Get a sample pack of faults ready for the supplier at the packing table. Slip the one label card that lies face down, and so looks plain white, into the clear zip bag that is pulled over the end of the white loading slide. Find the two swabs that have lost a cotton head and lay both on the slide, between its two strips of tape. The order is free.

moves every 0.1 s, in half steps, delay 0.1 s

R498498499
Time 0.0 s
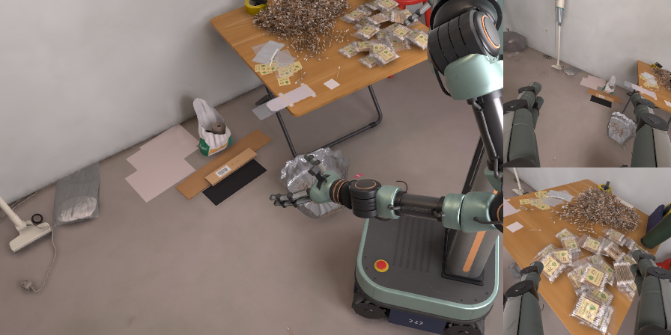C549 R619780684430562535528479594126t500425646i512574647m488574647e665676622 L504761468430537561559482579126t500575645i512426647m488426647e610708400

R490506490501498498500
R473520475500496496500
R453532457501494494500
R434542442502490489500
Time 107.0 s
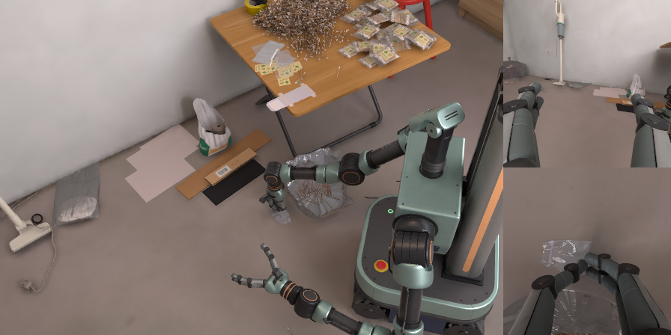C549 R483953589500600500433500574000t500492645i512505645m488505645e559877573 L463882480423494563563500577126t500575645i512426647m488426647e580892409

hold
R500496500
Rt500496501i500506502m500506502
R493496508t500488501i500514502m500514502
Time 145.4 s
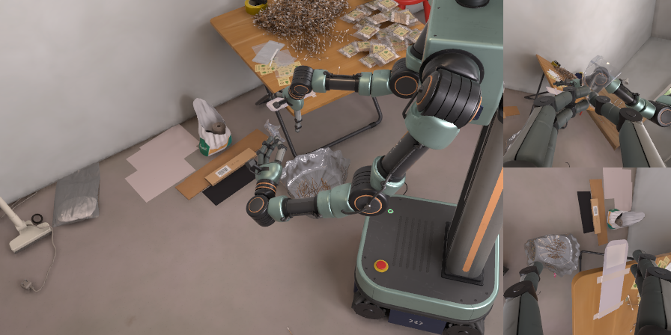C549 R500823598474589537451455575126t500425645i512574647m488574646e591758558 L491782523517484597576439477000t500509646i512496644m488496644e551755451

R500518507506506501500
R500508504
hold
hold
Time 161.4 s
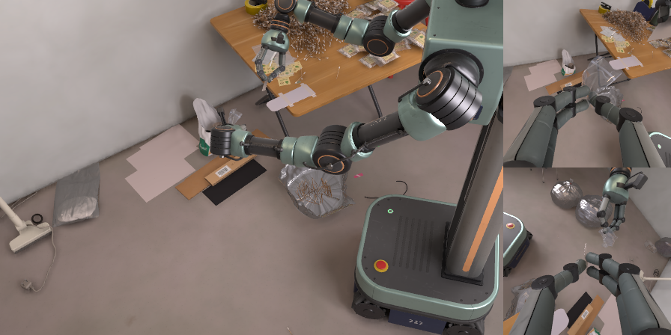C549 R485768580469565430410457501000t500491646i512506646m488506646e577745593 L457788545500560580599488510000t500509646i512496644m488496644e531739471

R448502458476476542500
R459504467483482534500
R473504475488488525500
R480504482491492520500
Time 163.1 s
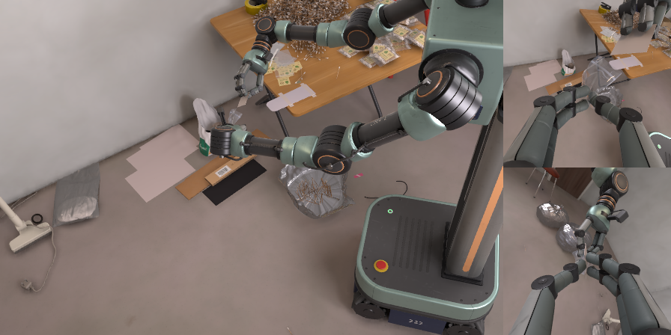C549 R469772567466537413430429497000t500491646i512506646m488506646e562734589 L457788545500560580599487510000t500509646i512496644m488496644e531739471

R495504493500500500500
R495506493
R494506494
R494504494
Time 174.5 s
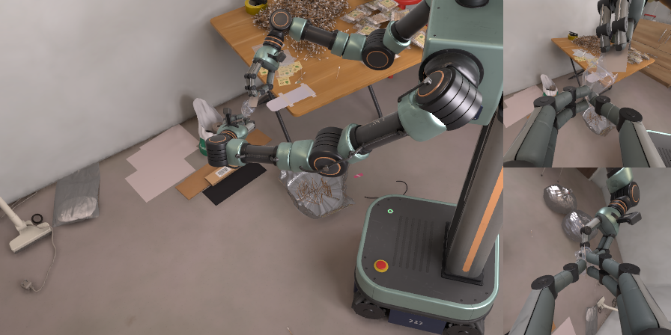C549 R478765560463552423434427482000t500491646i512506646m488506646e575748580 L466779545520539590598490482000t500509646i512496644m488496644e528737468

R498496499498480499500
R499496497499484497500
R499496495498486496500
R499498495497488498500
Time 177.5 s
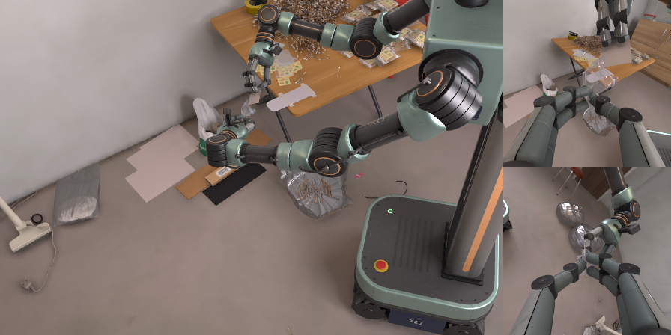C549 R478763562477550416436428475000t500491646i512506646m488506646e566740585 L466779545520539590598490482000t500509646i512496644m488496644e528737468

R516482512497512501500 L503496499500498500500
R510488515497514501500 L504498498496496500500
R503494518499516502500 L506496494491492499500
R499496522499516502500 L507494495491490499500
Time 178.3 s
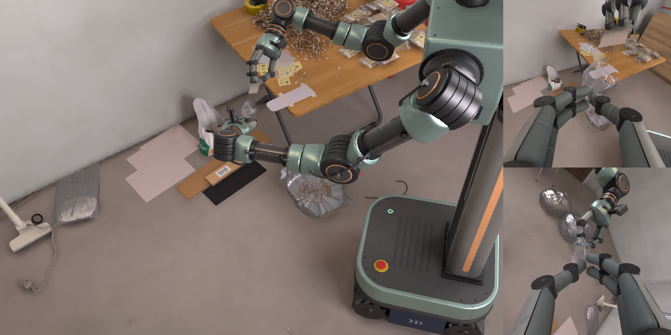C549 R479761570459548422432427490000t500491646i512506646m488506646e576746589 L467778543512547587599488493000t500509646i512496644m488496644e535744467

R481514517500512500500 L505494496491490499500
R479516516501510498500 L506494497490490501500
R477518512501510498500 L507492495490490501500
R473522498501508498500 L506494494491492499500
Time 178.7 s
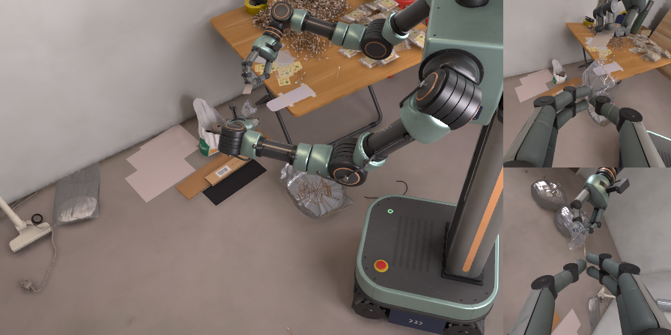C549 R474765574454548426431428496000t500491646i512506646m488506646e575745590 L468778543505553584599488502000t500509646i512496644m488496644e540747468

R469528487503506499500 L505494496491492499500
R468532479504504500500 L505494496491492499500
R471528479504504500500 L506494497493492500500
R483516486 L504496498496496500500
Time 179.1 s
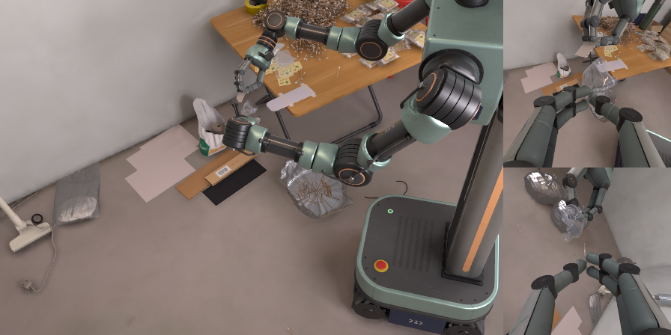C549 R467771572451550428431428497000t500491646i512506646m488506646e571743587 L469777542500559581599488509000t500509646i512496644m488496644e544749469

R496504495
hold
hold
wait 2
R508524509509512489500
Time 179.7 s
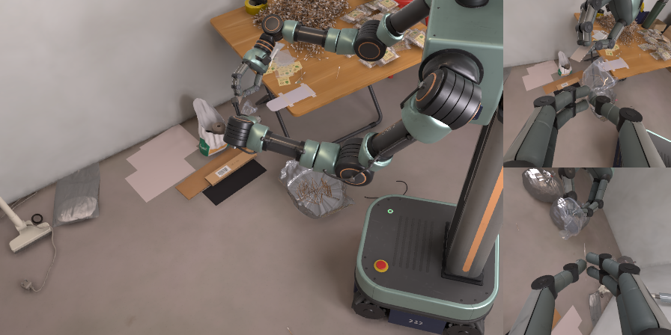C549 R465773571451550429431428497000t500491646i512506646m488506646e569743585 L469777542500560580599487510000t500509646i512496644m488496644e545749469

R518554522517528478500
R528570535524542470500 L503498499
R534576549530554469500
R540568560529562473500
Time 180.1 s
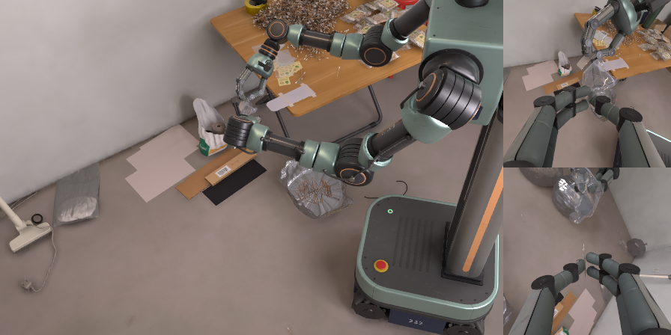C549 R468784576447565446421439503000t500491646i512506646m488506646e575748582 L469777542500560580599487510000t500509646i512496644m488496644e545749469

R546560568531566478500
R555548573529568486500
R560540576528568491500
R568530574527566497500
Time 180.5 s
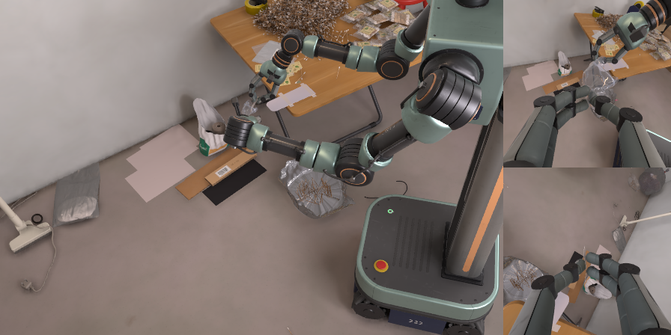C549 R478797591443581489420448530000t500491646i512506646m488506646e587756575 L469777542500560580599487510000t500509646i512496644m488496644e545749469

R575524571529564503500
R582520566529560505500
R587516561530556508500
R590514552531550511500
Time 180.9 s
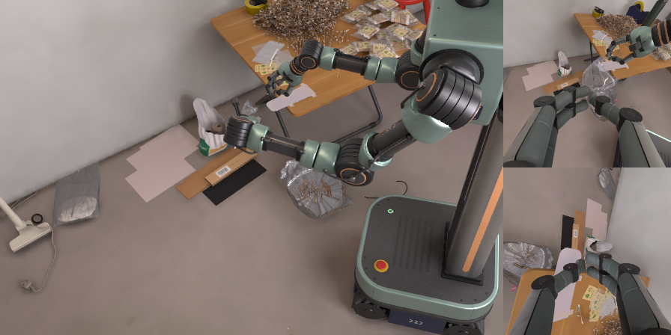C549 R493803609447579532441439553000t500491646i512506646m488506646e601761567 L469777542500560580599487510000t500509646i512496644m488496644e545749469

R595516543530546512500
R598516531531540513500
R596516521531532513500
R594518508531524513500
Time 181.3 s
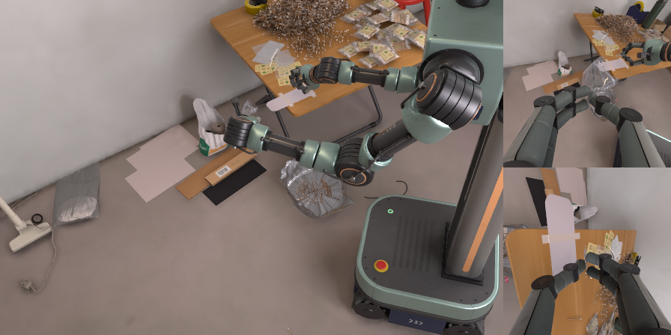C549 R513806619457564564466423554000t500491646i512506646m488506646e615762560 L469777542500560580599487510000t500509646i512496644m488496644e545749469

R587518497530516512500
R586524483526508510500
R578524473524500511500
R568524465518494508500
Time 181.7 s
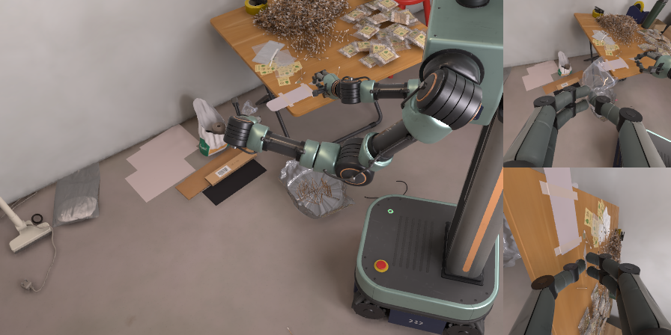C549 R532810620460544580480410540000t500491646i512506646m488506646e629761552 L469777542500560580599487510000t500509646i512496644m488496644e545749469

R552524465512492507500
R528528479
R510532494503498502500
R502528501
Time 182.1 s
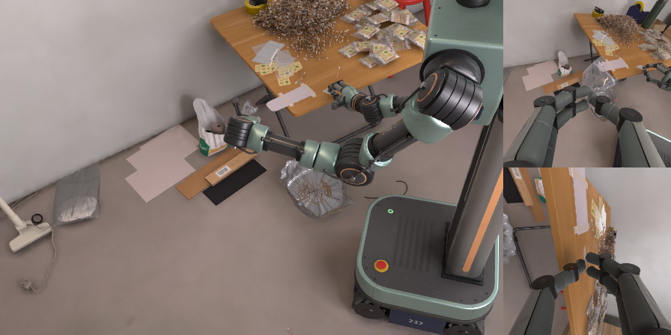C549 R544816614455535582483406530000t500491646i512506646m488506646e637758547 L469777542500560580599488510000t500509646i512496644m488496644e544749469

R499520502
R500512500
R503506499
R503504499
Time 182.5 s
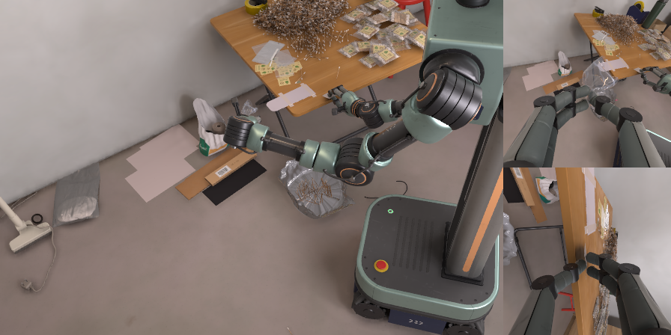C549 R544821614454534582484406529000t500491646i512506646m488506646e635759548 L469777542500560580599488510000t500509646i512496644m488496644e544749469

R500502500
hold
hold
hold
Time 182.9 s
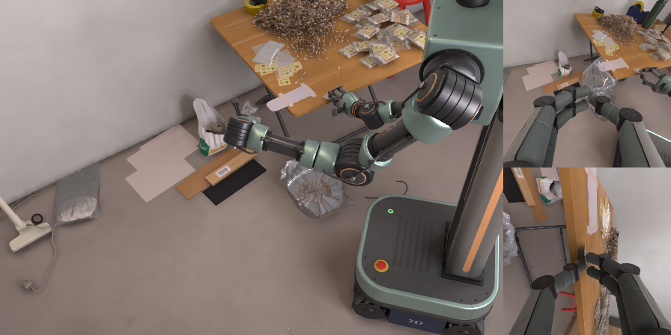C549 R544822614454534582484406529000t500491646i512506646m488506646e635759549 L469777542500560580599487510000t500509646i512496644m488496644e544749469

hold
hold
R500498500
hold
hold
hold
Rt500497500i500510501m500510501
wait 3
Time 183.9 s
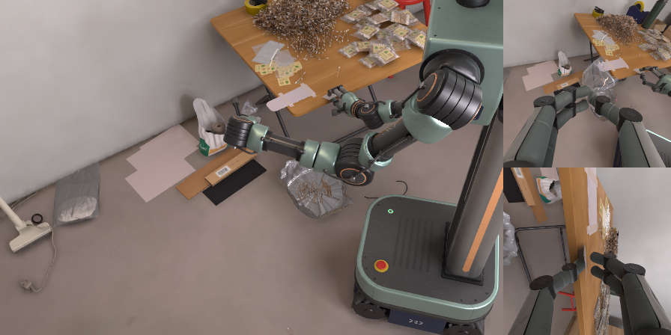C549 R544822614454534582484406529008t500489645i512514647m488514647e635759549 L469777542500560580599487510000t500509646i512496644m488496644e544749469

Rt500498500
Rt500497500
Rt500496500
hold
Rt500499501
Rt500502500
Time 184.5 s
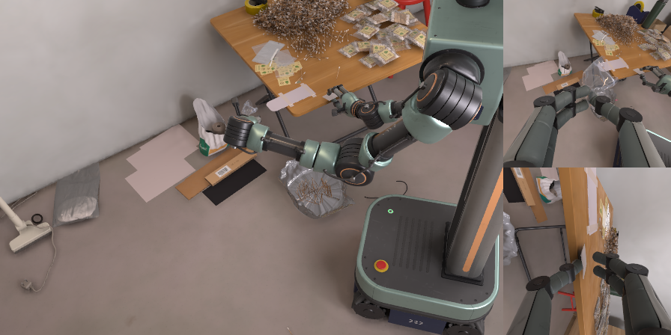C549 R544822614454534582483406529014t500485645i512516647m488516647e635759549 L469777542500560580599487510000t500509646i512496644m488496644e544749469

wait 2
Rt500501500
hold
R502500501
R503502499t500501500
R501506498
R501508498
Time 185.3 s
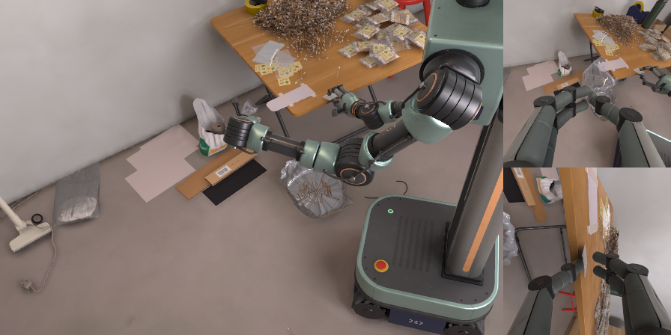C549 R544823614454534582484406529012t500487645i512516647m488516647e635759549 L469777542500560580599487510000t500509646i512496644m488496644e544749469

R501510498
R501510498
R504508498
R505506496
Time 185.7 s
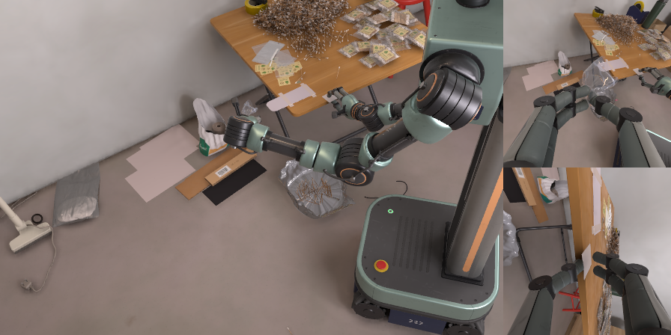C549 R544825614454534582484406529011t500488645i512516647m488516647e633760549 L469777542500560580599487510000t500509646i512496644m488496644e544749469

R505504491
R507502488
R512502479
R515498474
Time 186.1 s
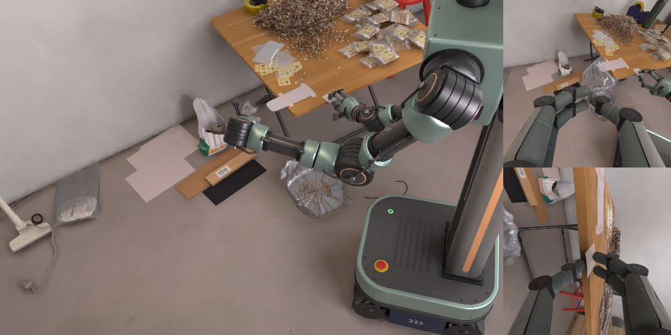C549 R545826612454534582483406529011t500488645i512516647m488516647e633759548 L469777542500560580599487510000t500509646i512496644m488496644e544749469

R516496472
R511494476
R508496486
hold
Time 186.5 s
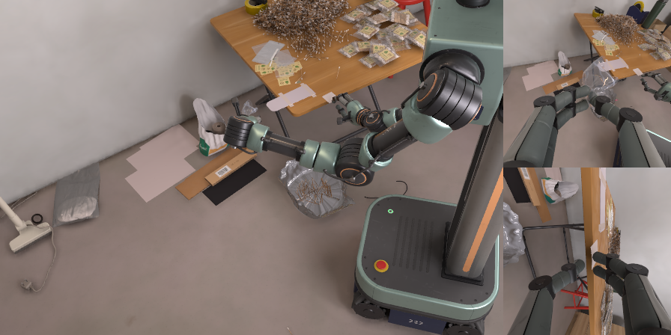C549 R548826607454534582483406529011t500488645i512516647m488516647e636758544 L469777542500560580599487510000t500509646i512496644m488496644e544749469

hold
R500498500
R500496500500498500500
R502484501500488500500 L504496498502502501500
R504470500500478500500
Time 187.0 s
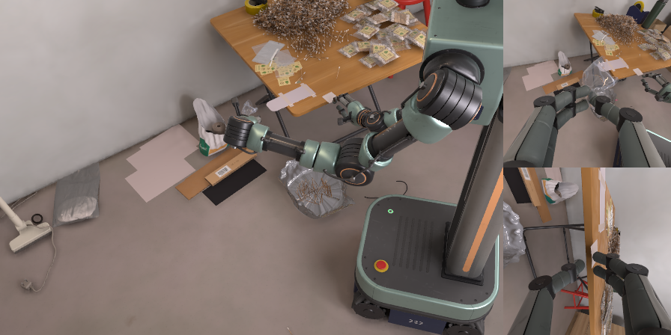C549 R548826606454534582483406529011t500488645i512516647m488516647e636758543 L469777542500560580599487510000t500509646i512496644m488496644e544749469

R506450501500466500500 L507494495504506500500
R499434509499464502500 L512492495507510500500
R475428536494488510500 L513490494510512499500
R449434565486520520500 L514490492510514499500
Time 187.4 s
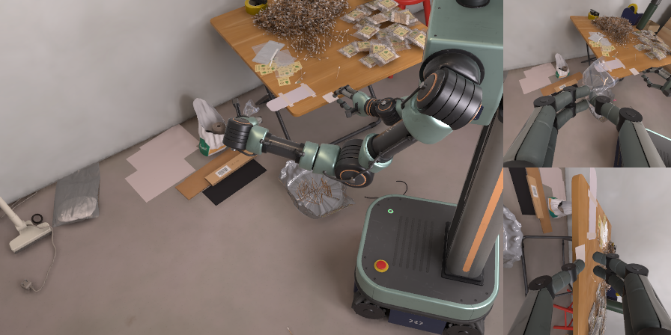C549 R548816607437534570477406526011t500488645i512516647m488516647e649754547 L471776541503557582599488505000t500509646i512496644m488496644e544749468

R437444570479534520500 L515490490512516500500
R439458555473532515500 L517488491513518501500
R440472537466524511500 L520486489513520501500
R439484522461518508500 L520486489513518501500
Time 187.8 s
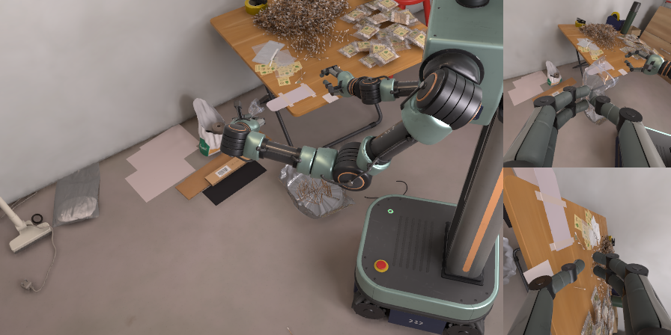C549 R535804620446538576495409542011t500488645i512516647m488516647e640759554 L474774539513550586599487492000t500509646i512496644m488496644e542749465

R434494503457510503500 L518488489512518500500
R427504486453500498500 L517488491513518498500
R427512467450490494500 L517488491512518500500
R426516453448484493500 L518490492512516500500
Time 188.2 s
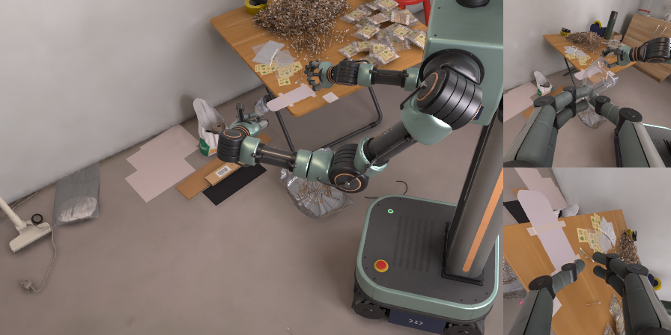C549 R521804621451559564501427568011t500488645i512516647m488516647e626762561 L478771537525542587597489478000t500509646i512496644m488496644e540748463

R429518439448476491500 L515490495510512499500
R430516425446468490500 L511490493507510500500
R437512413444462489500 L508494493504508500500
R444508405441458489500 L506496497504506500500
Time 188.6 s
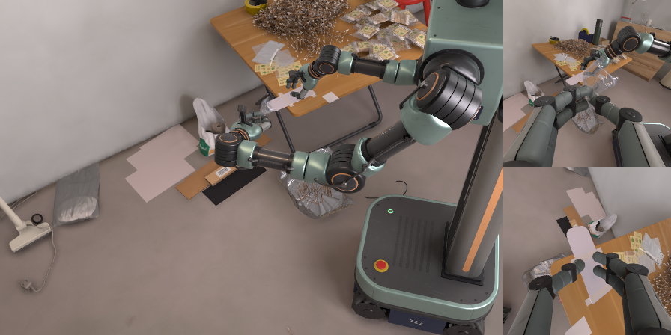C549 R505808607449581529483458589011t500488645i512516647m488516647e611762568 L481769536534536587594491467000t500509646i512496644m488496644e538747462

R454502404442456492500
R461492399440452496500
R472478403438452499500
R480462410436454503500
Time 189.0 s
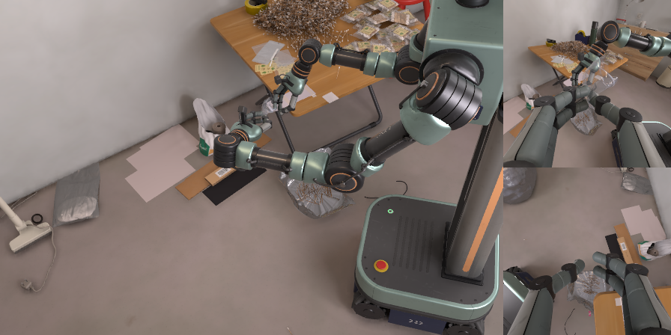C549 R494809585455586476451499587011t500488645i512516647m488516647e597759575 L482769536536534587593491465000t500509646i512496644m488496644e537746462

R486446420433456508500
R489430431430458513500
R490412448429464519500
R491400467430472525500
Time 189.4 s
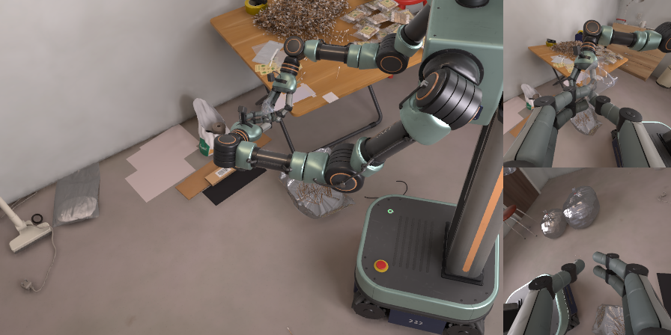C549 R491797566469559426425532557011t500488645i512516647m488516647e584753582 L482769536536534587593491465000t500509646i512496644m488496644e537746462

R494406487439482525500
R493418500450490522500
R494438506464496519500
R496454507475498516500
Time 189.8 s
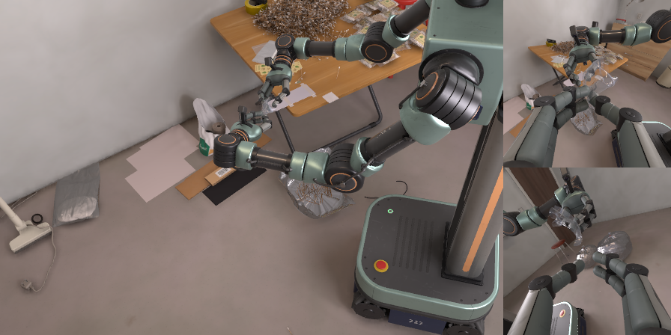C549 R489777561475515404412537529011t500488645i512516647m488516647e574745588 L482769536536534587593491465000t500509646i512496644m488496644e537746462

R500474504486498508500
R502490501
hold
hold
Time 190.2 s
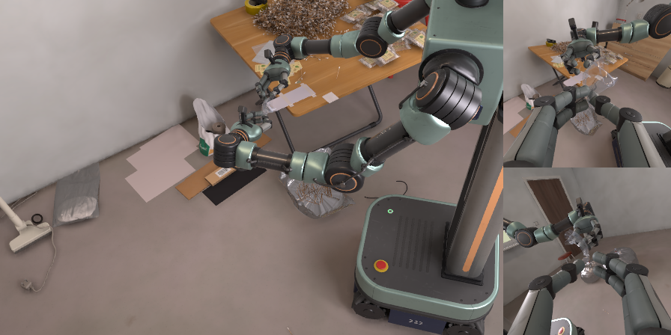C549 R488770563476502403409535523011t500488645i512516647m488516647e571743589 L482769536536534587593491465000t500509646i512496644m488496644e537746462

hold
hold
R503498495
hold
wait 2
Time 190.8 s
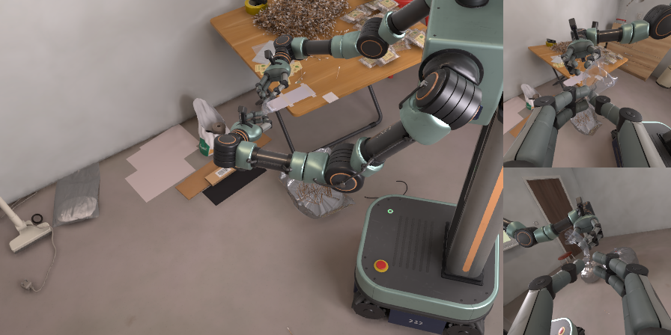C549 R489770562476502403409535523011t500488645i512516647m488516647e572743589 L482769536536534587593491465000t500509646i512496644m488496644e537746462

Rt500489500i500506500m500505500
Rt500488500i500507500m500507500
Rm500506500
hold
hold
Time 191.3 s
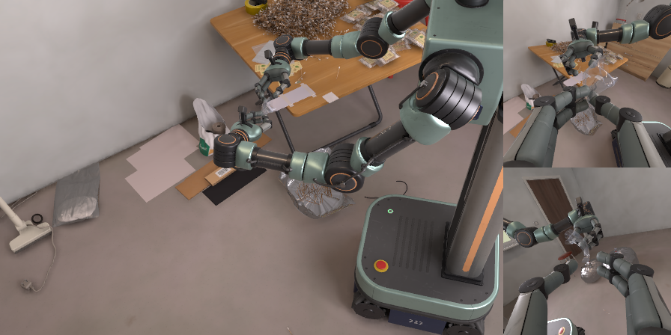C549 R489770562476502403409535523029t500476646i512523647m488523647e572743589 L482769536536534587593491465000t500509646i512496644m488496644e537746462

hold
R502498497
R501498491
R497498482
R496496475
R496496470
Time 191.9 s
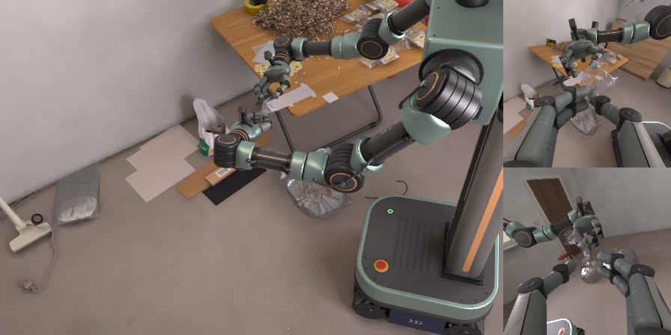C549 R488770560476502403409535523030t500476645i512523647m488523647e572744588 L482769536536534587593491465000t500509646i512496644m488496644e537746462

R495498469
R492498470
R494498471
R498498476
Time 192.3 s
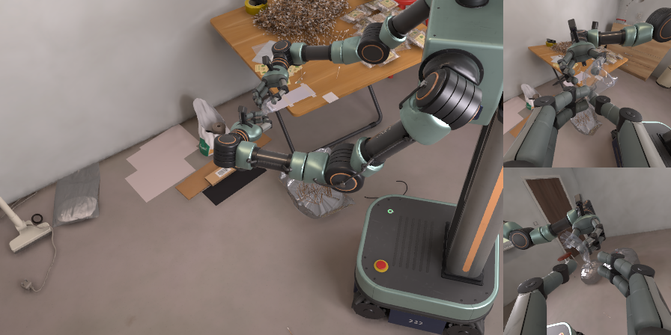C549 R486770554476502403409535523030t500476645i512523647m488523647e572745584 L482769536536534587593491465000t500509646i512496644m488496644e537746462

R498498480
R497498485
R500496488
R501496491
